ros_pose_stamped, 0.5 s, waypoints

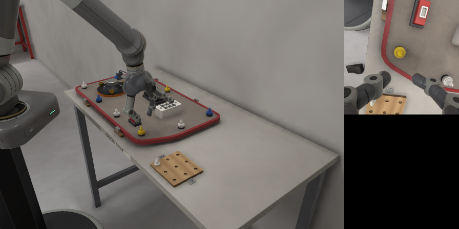R 497 162 989, 5 9 -99, 51 85 11, 34, tips 0 -30 176, 30 123 158, 0 27 178, -30 122 159. Base. Camera 814 -749 1516, -20 85 -48, 98 21 -2
pose: {position: {x: 0.4968, y: 0.1618, z: 0.9889}, orientation: {x: 0.265, y: 0.963, z: 0.053, w: 0.014}}
gripper: {position: 0.0341}
thumb: {thumb_x: 0.0000, thumb_y: -0.0299, thumb_z: 0.1758}
index: {index_x: 0.0303, index_y: 0.1233, index_z: 0.1583}
middle: {middle_x: 0.0000, middle_y: 0.0274, middle_z: 0.1781}
ring: {ring_x: -0.0303, ring_y: 0.1222, ring_z: 0.1593}
base: {forward: 0.0000, left: 0.0000, turn_left: 0.000}

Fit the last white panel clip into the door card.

pose: {position: {x: 0.5683, y: 0.0446, z: 0.9646}, orientation: {x: 0.266, y: 0.963, z: 0.049, w: 0.015}}
gripper: {position: 0.0345}
thumb: {thumb_x: 0.0000, thumb_y: -0.0301, thumb_z: 0.1758}
index: {index_x: 0.0303, index_y: 0.1251, index_z: 0.1566}
middle: {middle_x: 0.0000, middle_y: 0.0270, middle_z: 0.1777}
ring: {ring_x: -0.0303, ring_y: 0.1249, ring_z: 0.1566}
